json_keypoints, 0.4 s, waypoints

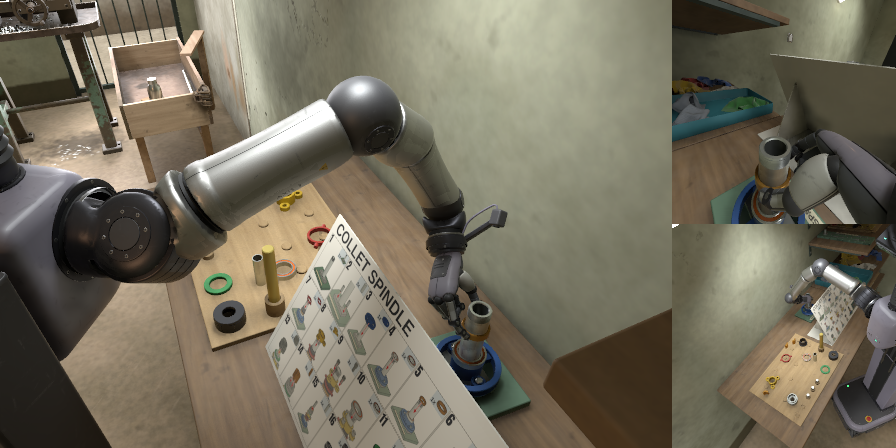R 225 -561 139, -32 -59 -74, -88 47 0, 24, tips 12 14 104, 12 63 105, 6 37 53, -9 36 47. Base. Camera -295 -461 730, 76 17 -62, 21 -98 -1
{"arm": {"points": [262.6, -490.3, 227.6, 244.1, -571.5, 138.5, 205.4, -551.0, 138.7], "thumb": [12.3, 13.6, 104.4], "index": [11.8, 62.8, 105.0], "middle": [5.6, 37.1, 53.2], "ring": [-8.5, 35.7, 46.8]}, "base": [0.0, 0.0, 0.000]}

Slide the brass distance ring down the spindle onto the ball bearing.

{"arm": {"points": [261.8, -490.2, 175.4, 237.3, -568.0, 86.1, 211.5, -554.4, 86.1], "thumb": [13.9, 36.2, 99.3], "index": [15.0, 41.1, 99.1], "middle": [5.6, 37.1, 53.1]}, "base": [-0.1, -0.1, 0.000]}
